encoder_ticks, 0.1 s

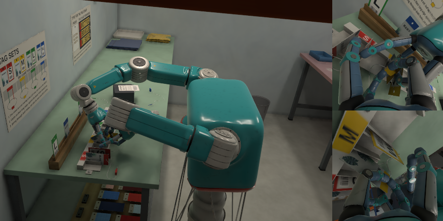R joints 101 25 -93 56 -44 98 50, 461 -60 70, -57 8 -82, -82 1 57, 0, tips 0 -5 111, 76 0 121, 0 6 111, -76 0 122. L joints 109 14 -100 111 -142 94 124, 468 -35 72, 88 -1 -48, 47 -8 88, 9, tips 0 11 111, 76 0 122, 0 -12 111, -85 0 117. Torso joints 311. Base. Camera 218 1046 788, 1 -89 -46, -100 -5 8
3193,2330,987,2684,1547,3161,2613,0,0,-5,111,76,0,121,0,6,111,-76,0,122,3284,2208,906,3308,437,3123,3463,9,0,11,111,76,0,122,0,-12,111,-85,0,117,311,0,0,2048

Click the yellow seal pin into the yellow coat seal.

3193,2329,987,2683,1547,3161,2613,0,0,12,93,76,0,121,0,-16,91,-77,0,122,3283,2212,905,3313,436,3124,3464,0,0,-5,97,76,0,122,0,12,90,-86,0,117,311,0,0,2048
